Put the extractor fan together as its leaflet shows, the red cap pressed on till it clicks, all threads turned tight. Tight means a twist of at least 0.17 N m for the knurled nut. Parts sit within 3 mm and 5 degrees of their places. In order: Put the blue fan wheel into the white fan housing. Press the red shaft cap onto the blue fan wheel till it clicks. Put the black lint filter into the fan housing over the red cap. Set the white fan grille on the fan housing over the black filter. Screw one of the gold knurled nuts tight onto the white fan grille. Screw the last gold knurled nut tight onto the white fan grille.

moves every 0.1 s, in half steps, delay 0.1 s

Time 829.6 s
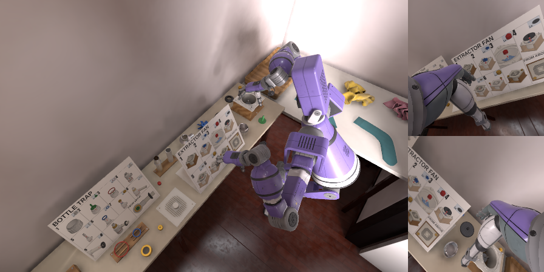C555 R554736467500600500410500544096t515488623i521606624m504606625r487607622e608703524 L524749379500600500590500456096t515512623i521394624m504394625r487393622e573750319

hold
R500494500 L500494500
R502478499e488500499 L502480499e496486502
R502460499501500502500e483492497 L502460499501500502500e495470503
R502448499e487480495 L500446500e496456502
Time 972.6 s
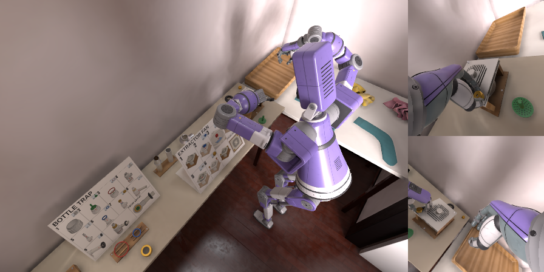C555 R612730539500600500414500551027t515526624i524568625m506567625r490540566e696720517 L567783500499600500510500401016t520470625i523438625m506441625r490457556e516715425

L504500501501532499500t492469487
L504500501501538499500
L504500501501536499500
L504500501501522499500t490470487
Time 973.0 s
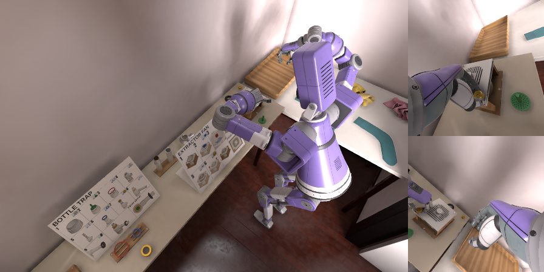C555 R612730539500600500414500551027t515526624i524568625m506567625r490540566e696720517 L567783500499600500490500401016t520470625i523437625m506441625r490457556e515715422

L506498503
hold
L507498501499502499500t506475491i498518494
Lt515483494m499509495
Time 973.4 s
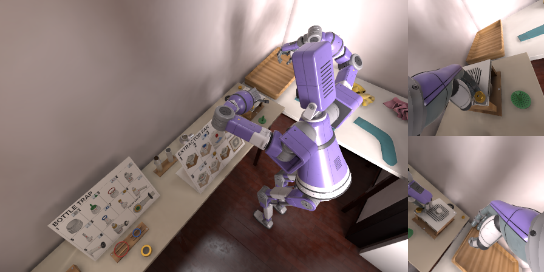C555 R612730539500600500414500551027t515526624i524568625m506567625r490540566e696720517 L566783501500600501484501401000t503452617i523441625m507444623r490457556e515715421

Lt514488496m499510495
L505502491499504499500m498512495
L507502493499516499500t513489496i498515495e498490496
L507502493499530499500m499513494
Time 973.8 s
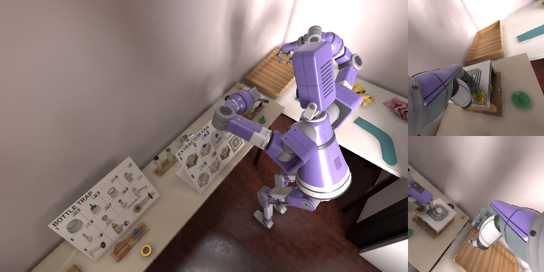C555 R612730539500600500414500551027t515526624i524568625m506567625r490540566e696720517 L566783502500600501482501402000t504449617i523441625m506442624r490457556e515714422

L508502491497538500500t513488496i498516494m500514494
L505504491499534499500t513487495
L505504491499522499500i497517493m498514493
Lm498515493
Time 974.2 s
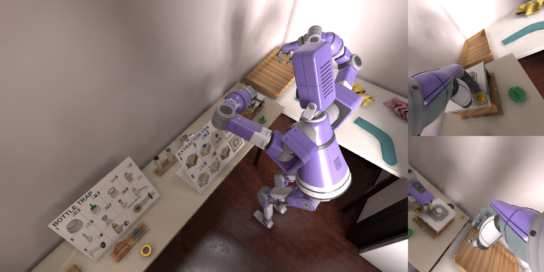C555 R612730539500600500414500551027t515526624i524568625m506567625r490540566e696720517 L567782502500600501460501408000t505449618i524442626m507443625r490457556e515713421

Lt513486494
hold
Lt512486494
Lt510495499i499510496m501508495r500500502
Lt506513504i500497499m501496498r500502506
Lt503525505i500491499m501489499r500501507
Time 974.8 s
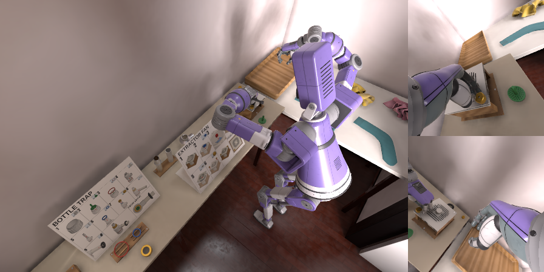C555 R612730539500600500414500551027t515526624i524568625m506567625r490540566e696720517 L567782502500600501459501409000t504450618i523442626m505443625r490458557e515713421

Lt504528506i500489500m501487501
Lt506530506i501489500m501491501r500501505
Lt511525504i501495500
Lt512510501m500499500
